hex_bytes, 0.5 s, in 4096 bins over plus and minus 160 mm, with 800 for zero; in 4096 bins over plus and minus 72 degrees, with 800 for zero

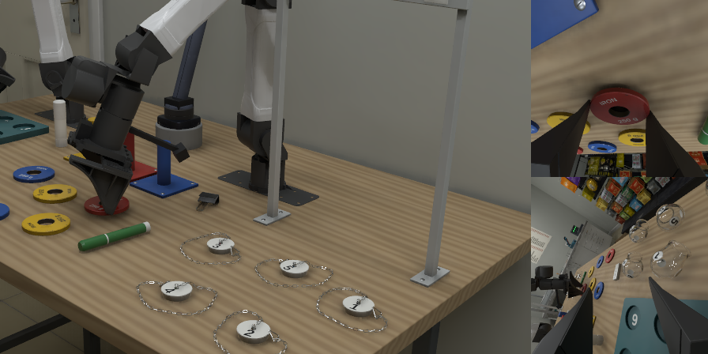R -638 401 1590, 5 26 -96, -72 68 14, 75. L -242 494 1208, -38 92 -10, 26 0 -97, 74. Camera 513, 1 34 94, 100 -4 0

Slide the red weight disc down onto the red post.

8008008008008008000007495194538A979C971184
